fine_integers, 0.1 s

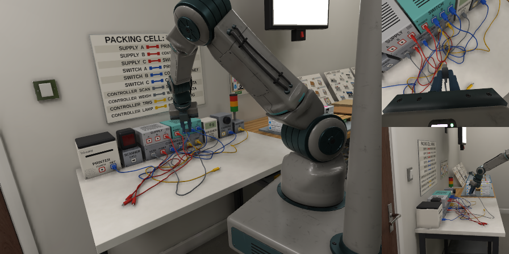R 568 -29 173, 33 -33 -89, -70 -71 0, 15. Base. Camera -139 569 415, 73 -64 -25, -68 -73 -10
56758,-2925,17346,26652,-10956,6542,1473,0,0,0

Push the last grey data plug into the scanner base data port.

60805,1584,15652,27766,-8944,6884,0,0,1,-3
